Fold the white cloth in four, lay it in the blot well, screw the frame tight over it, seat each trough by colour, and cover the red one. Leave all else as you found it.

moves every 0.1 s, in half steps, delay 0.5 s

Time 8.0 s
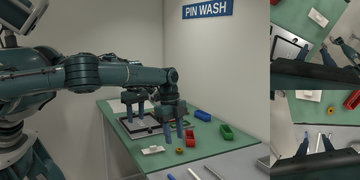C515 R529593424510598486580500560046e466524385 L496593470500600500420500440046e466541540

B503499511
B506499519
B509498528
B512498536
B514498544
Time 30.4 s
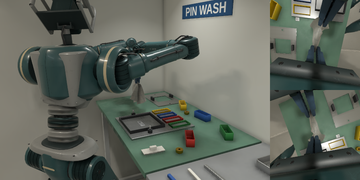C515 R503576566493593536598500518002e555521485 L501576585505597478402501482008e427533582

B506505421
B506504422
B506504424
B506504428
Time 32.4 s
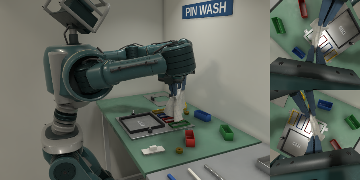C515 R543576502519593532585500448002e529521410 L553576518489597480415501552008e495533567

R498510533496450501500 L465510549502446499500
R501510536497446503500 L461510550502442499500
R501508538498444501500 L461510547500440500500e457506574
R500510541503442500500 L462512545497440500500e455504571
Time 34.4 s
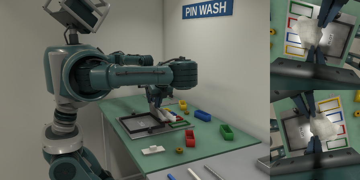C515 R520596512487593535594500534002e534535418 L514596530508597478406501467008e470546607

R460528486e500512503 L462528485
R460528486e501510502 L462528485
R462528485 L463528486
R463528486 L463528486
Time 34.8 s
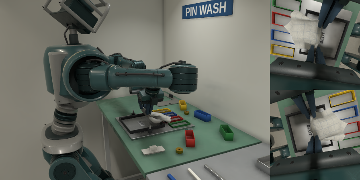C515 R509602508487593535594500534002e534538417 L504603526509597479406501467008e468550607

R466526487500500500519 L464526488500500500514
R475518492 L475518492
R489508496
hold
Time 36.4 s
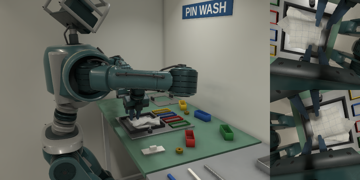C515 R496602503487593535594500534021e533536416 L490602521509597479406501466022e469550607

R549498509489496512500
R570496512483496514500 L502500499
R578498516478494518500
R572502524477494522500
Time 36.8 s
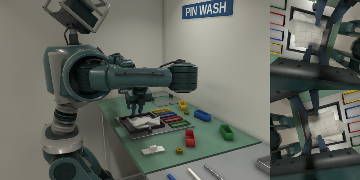C515 R497598504487593535594500534021e533535416 L492599522508597479406501466022e469549607

R558508527477492522500
R545512530477492522500
R538516531475494520500
R532518533475494520500
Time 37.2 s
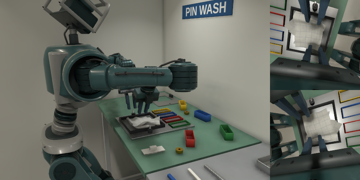C515 R509598506478594525593512536021e534535420 L492599522508597479406501467022e469549607

R528520534474492522500
R528520534475492520500
R527518532477494519500
R522514526483496517500
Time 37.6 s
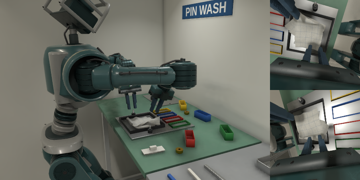C515 R520599511463592509587532537021e537537432 L492599522508597479406501466022e469549607

R517510520487496513500
R510506510492498506500
hold
hold
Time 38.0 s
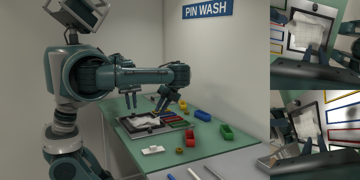C515 R526603518448585489578553534021e536542453 L492599522508597479406501466022e469549607

hold
R494508499
R487516497
R485520494
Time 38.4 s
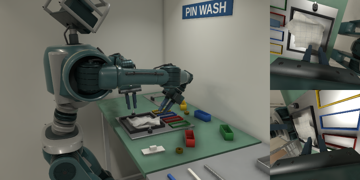C515 R529606523440577479571564530021e531546468 L492599522508597479406501466022e469549607

R485520494500498500500
R485520494
R486518496501500502500
R492512496
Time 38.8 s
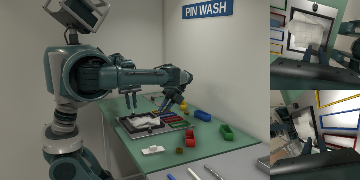C515 R528607523440577479571564530021e532547467 L492599522508597479406501466022e469549607

hold
hold
R500500500500500500478
hold
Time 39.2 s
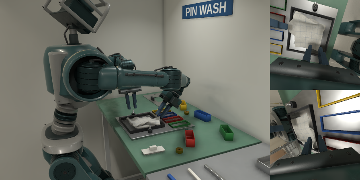C515 R525611521440577478571564530021e532549465 L492599522508597479406501466022e469549607

hold
hold
hold
hold
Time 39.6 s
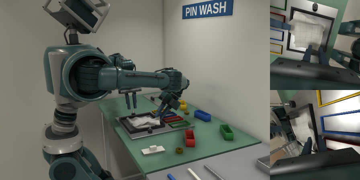C515 R524612521440577479571564530021e532549465 L492599522508597479406501466022e469549607

hold
hold
hold
hold
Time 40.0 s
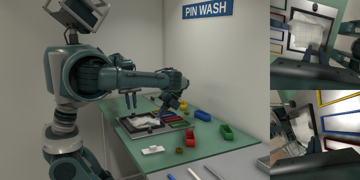C515 R524612521440577479571564530001e532549465 L492599522508597479406501467022e469549607

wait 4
R514490504500500497500
R528480508502500496500
R534476506505500493500
R533478499506502492500
R526478484514504491500e516468453
R520478471521506488500e524466423
R515478462525506487500e522474401
R513480459528506487500
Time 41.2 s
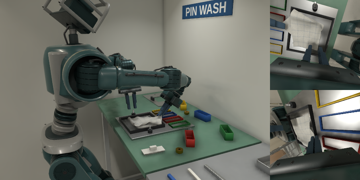C515 R528609522441578480572562531001e532548466 L492599522508597479406501466022e469549607

R508484457528508487500
R506490456527508486500
R503494459527508486500
R502496462527506486500
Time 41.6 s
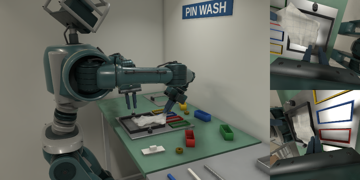C515 R534604517448585494578550536001e536541451 L492599522508597478406501467022e469549607

R502498467521506488500
R501498473516504492500
R501498486509502495500
hold
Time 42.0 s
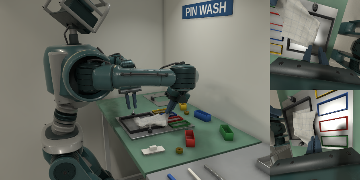C515 R535602507458590515585533540001e536539428 L492599522508597478406501467022e469549607

R500500500
hold
hold
hold
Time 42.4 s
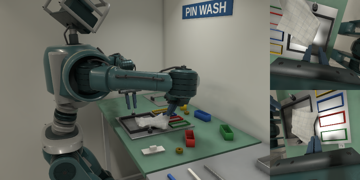C515 R535601502465590528589522541001e533540415 L492599522508597479406501467022e469549607

hold
L522496508496500508500
L547492516493502516500
L569490524491502523500
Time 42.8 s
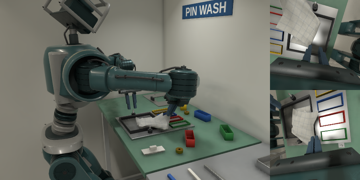C515 R535601502465590528589522541001e533540415 L492599522508597479406501466022e469549607

L580488525489502527500
L583490522489504530500
L581496519490504532500
L576508510493504532500
L571516501494504531500
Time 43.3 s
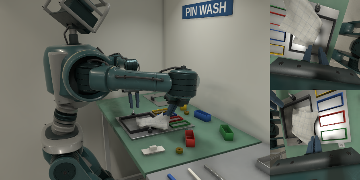C515 R535601502465590528589522541001e533540415 L497598523502597476406494467022e469549607

L563520495495506532500
L558522491497506531500
L546522490499504527500
L535518492500502518500
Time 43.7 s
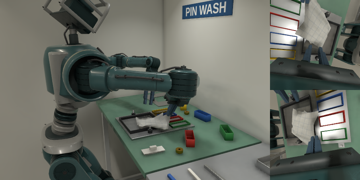C515 R535601502465590528589522541001e533540415 L516596529477592468410467471022e478550598

L519510498500502510500
hold
L501502502
hold
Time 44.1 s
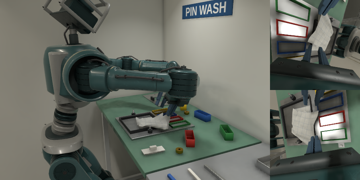C515 R535601502465590528589522541001e533540415 L528600528456583466418448477022e487552584

L500502500
L495508497
L488518492
L487522490
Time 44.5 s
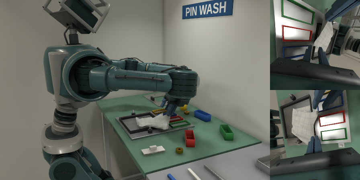C515 R535601502465590528589522541001e533540415 L533602526448578466423439479022e492552573

L487522490e494508508
L487522490e494508508
L487522490e495508507
L492514494e495506504
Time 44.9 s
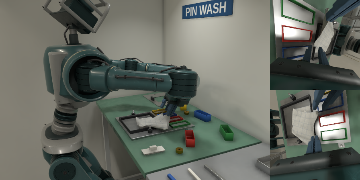C515 R535601502465590528589522541001e533540415 L532604526448579467423440478022e491554574

hold
L500500500
L500500500500500500478
L500500500
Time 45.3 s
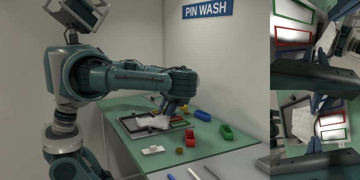C515 R535601502465590528589522541001e533540415 L529609524448579466423440478022e490556575

hold
hold
hold
hold
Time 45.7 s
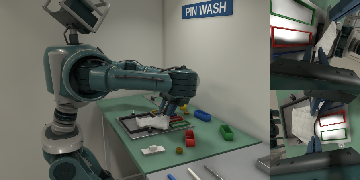C515 R535601502465590528589522541001e533540415 L528609523448579466423440478022e490556575

hold
hold
hold
hold
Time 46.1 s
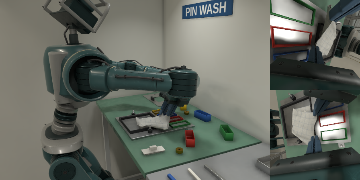C515 R535601502465590528589522541001e533540415 L528609523448579466423440478002e490556576

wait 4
R507490499494514502500 L498484504503496495500
R516478497487530503500 L495468509508490488500
R523466497480542504500 L495456512511488485500
R526462497477548503500 L495450512510488484500
R529460497477552503500 L492448512510486484500
R530460496477554503500 L490448513509486485500
R529458497478556502500 L493448514509486485500
R529458497478556502500e499460511 L495448512510486484500e483460532
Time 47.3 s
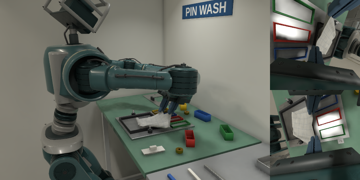C515 R538597501469591526594526521001e533536416 L528604525456584468420447470002e488553582

R530458496481556502500e497458513 L495446512510486484500
R530456499483556501500 L493446511509484485500
R530456499483556501500 L495448509507484486500
R531454500483556501500 L495446507507484486500
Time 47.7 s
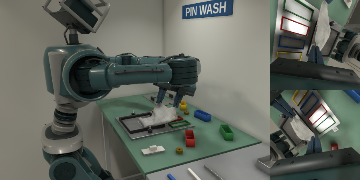C515 R545588501476595521593528478001e533529418 L526592528470591470418460459002e484546591

R530452501484558500500 L495446507507482486500
R529450504484558500500 L495446507507482486500
R531450506487558500500 L497444505505480488500
R532448507489558499500 L495444504507480489500e489460506
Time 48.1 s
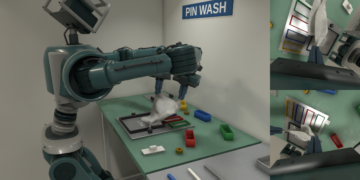C515 R551579500482597517578524442001e533523420 L525582530483595474419471448002e481540596

R532446507489558499500 L494444502507480489500e490456503
R530444509489558499500 L496444501504480489500e488462505
R532444510489558499500 L497444503504480489500e490462500
R532444510489558496500 L497444503504480489500
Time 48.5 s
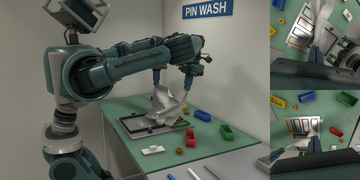C515 R558567501489599511541515410001e532514426 L524569531498597478426483435001e477531600

R532444510491558495500 L496444501504480489500
R530446509493558495500 L496446501503480487500
R526454507495548497500 L496452501501484489500
R519466505495534497500 L497462503501486492500
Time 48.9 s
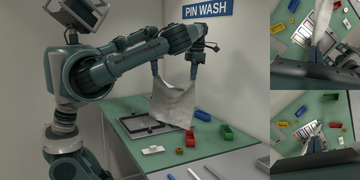C515 R565555503494600507498507400001e530506434 L523556532509598482436492424001e475522601

R511482504497520497500 L498478501
hold
hold
hold
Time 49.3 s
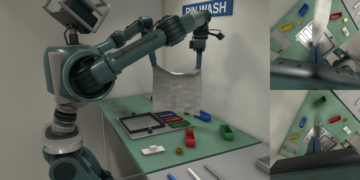C515 R572544505499600502458502409001e528501443 L522545532520597486447499415001e473515600

hold
hold
hold
hold
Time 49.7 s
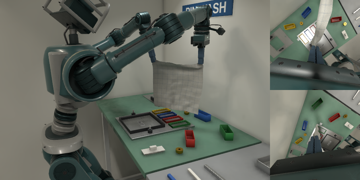C515 R573542505500600501451501413001e527500446 L522542532522597487450500413001e472513600

hold
hold
hold
hold
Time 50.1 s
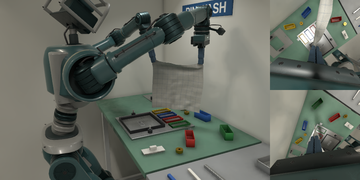C515 R573542505500600501451501413001e527500446 L522542532522597487450500414001e472513600

hold
hold
hold
hold
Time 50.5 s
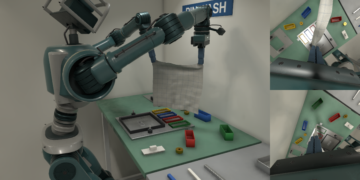C515 R573542505500600501451501413001e527500446 L522542532522597487450500414001e472513600

hold
hold
hold
hold
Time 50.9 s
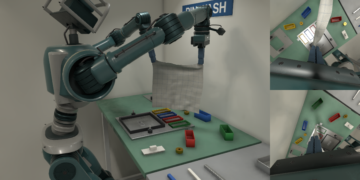C515 R573542505500600501451501413001e527500446 L522542532522597487450500414001e472513600

hold
hold
hold
hold
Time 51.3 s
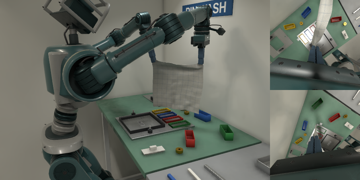C515 R573542505500600501451501413001e527500446 L522542532522597487450500414001e472513600

hold
hold
hold
hold
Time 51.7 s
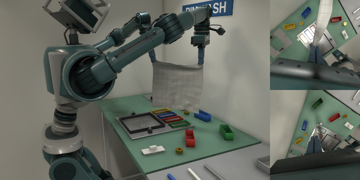C515 R573542505500600501451501413001e527500446 L522542532522597487450500414001e472513600

hold
hold
hold
B500500503
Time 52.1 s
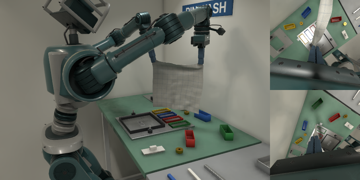C515 R573542505500600501451501413001e527500446 L522542532522597487450500414001e472513600

B499499510
B499498520
B498497531
B498497542
B497496551
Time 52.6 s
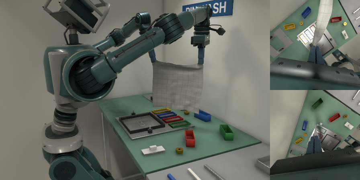C515 R573542506500600501451501413001e528500446 L522542533522597487450500413001e472513600

B497495558
B497495565
B497494571
B496494575
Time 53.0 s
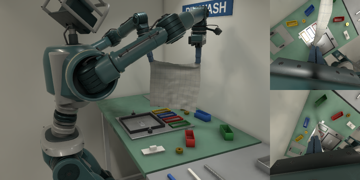C515 R571542517500600501459501409001e531500454 L518542539523597489458500409001e461513602

B496494578
B496493579
B496493579
B496494577
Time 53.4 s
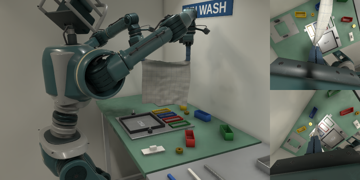C515 R562542541500600501477501403001e535500472 L506542553525597494476500403001e439513604

B496494573
B497494568
B497495562
B497496555
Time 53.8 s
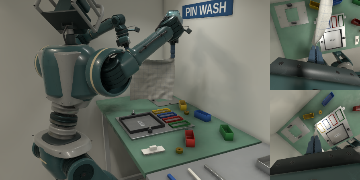C515 R548542565500600501498501400001e536500489 L490542565526597499497500400001e417513602

B497496546
B498497536
B499498526
B499499516
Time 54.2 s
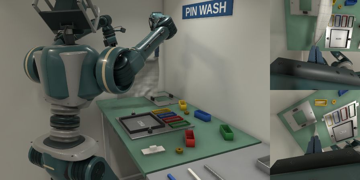C515 R528542587499600501520501402001e533500510 L472542574525597505519500402001e392513594

hold
hold
hold
hold
